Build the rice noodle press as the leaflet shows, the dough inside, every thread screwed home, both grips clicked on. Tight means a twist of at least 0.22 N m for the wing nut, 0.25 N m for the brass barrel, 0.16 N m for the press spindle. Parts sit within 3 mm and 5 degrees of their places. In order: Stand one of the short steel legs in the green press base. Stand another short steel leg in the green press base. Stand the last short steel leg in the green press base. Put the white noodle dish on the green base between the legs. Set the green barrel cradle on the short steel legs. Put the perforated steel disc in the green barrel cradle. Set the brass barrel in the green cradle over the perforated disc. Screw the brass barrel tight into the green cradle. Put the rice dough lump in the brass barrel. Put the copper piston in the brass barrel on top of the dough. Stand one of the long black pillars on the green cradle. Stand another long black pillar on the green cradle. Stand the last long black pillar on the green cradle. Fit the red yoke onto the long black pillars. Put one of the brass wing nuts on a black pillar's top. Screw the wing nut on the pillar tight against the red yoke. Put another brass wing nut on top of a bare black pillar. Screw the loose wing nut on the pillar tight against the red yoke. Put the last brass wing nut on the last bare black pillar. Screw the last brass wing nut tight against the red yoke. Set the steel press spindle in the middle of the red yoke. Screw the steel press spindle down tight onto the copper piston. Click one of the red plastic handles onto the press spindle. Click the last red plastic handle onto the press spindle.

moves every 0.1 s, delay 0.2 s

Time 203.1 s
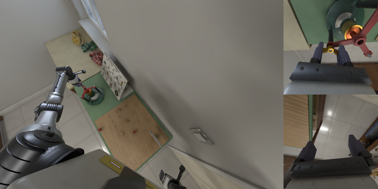C568 R547692183500600500589500455094e531621107 L362690354500600500532500405041e379628275 E527568

L499500501500555500500
L499500501500551500500
L499500501500532500500
L500500501500512500500
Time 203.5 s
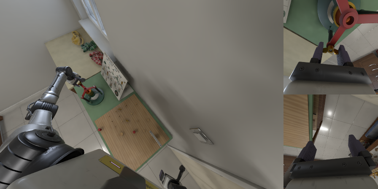C568 R547692183500600500589500455094e531621107 L362690354500600500453500412041e374623275 E527568

hold
hold
L500500501500500500511
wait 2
L499500501500499500500
